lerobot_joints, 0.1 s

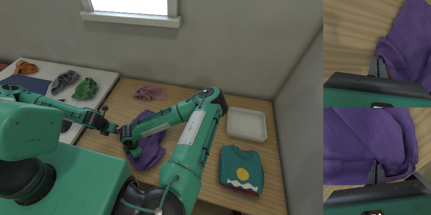R joints 87 13 -121 122 70 -66 152, 348 -11 28, 0 -1 -100, -62 -78 1, 2. L joints 75 49 -109 129 43 -61 91, 445 148 38, 30 -21 -93, -6 -98 20, 3. Torso joints 626. Base. Camera 35 -288 871, 60 22 -77, 28 -96 -5
{"right_j1.pos": 87.3, "right_j2.pos": 13.1, "right_j3.pos": -120.6, "right_j4.pos": 121.8, "right_j5.pos": 70.2, "right_j6.pos": -65.7, "right_j7.pos": 152.0, "right_grip.pos": 2, "left_j1.pos": 75.0, "left_j2.pos": 49.0, "left_j3.pos": -109.4, "left_j4.pos": 128.9, "left_j5.pos": 42.6, "left_j6.pos": -61.1, "left_j7.pos": 91.5, "left_grip.pos": 3, "t1.pos": 626.1, "forward.pos": 0.0, "left.pos": 0.0, "turn_left.pos": 0.0}

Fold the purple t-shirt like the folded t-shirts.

{"right_j1.pos": 87.7, "right_j2.pos": 12.4, "right_j3.pos": -120.1, "right_j4.pos": 122.4, "right_j5.pos": 70.2, "right_j6.pos": -66.4, "right_j7.pos": 152.7, "right_grip.pos": 0, "left_j1.pos": 75.0, "left_j2.pos": 49.0, "left_j3.pos": -109.4, "left_j4.pos": 128.9, "left_j5.pos": 42.6, "left_j6.pos": -61.1, "left_j7.pos": 91.5, "left_grip.pos": 0, "t1.pos": 626.1, "forward.pos": 0.0, "left.pos": 0.0, "turn_left.pos": 0.0}
